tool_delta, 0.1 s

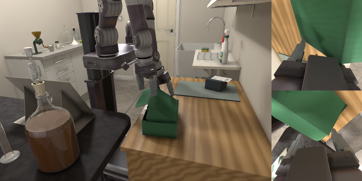R 35 316 730, 6 100 2, 53 -1 -84, 82. L 146 417 884, 32 94 -13, -79 34 51, 63. Base. Camera 519, -2 40 92, 100 5 0

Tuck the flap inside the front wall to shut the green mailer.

R515486502502497467500 L499502506500499500499 B500500500
